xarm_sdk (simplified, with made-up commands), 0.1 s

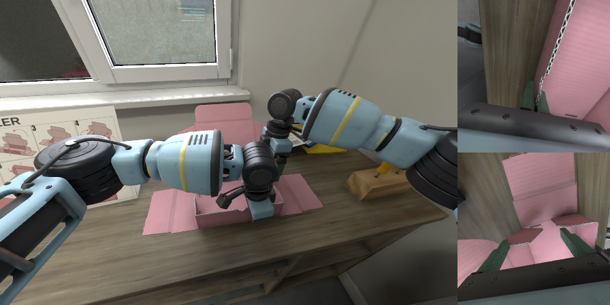R 605 -119 87, -8 5 -100, -98 -17 7, 103. L 461 -64 25, 1 -8 -100, 98 20 0, 2. Base. Camera 231 4 444, 78 3 -63, 3 -100 0
right.set_servo_cartesian([605.0, -118.8, 87.1, 175.9, 3.5, -80.4])
right.set_gripper_position(796)
left.set_servo_cartesian([461.2, -64.4, 24.7, -179.7, 4.9, 101.8])
left.set_gripper_position(19)
base.move(0.0, 0.0, 0.0)

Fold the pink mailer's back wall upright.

right.set_servo_cartesian([583.8, -124.4, 83.1, 173.2, 3.4, -80.6])
right.set_gripper_position(791)
left.set_servo_cartesian([465.0, -65.6, 9.7, -179.8, 4.3, 103.3])
left.set_gripper_position(0)
base.move(0.1, 0.2, 0.0)
